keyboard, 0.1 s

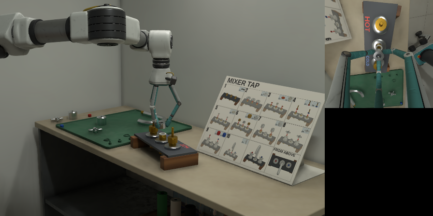R -3 459 1653, 0 100 0, -100 0 -2, 28, tips 0 -21 198, 17 10 199, -18 10 199. Base. Camera 571, 0 24 97, 100 -1 0

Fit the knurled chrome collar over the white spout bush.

> f3 s1 x15
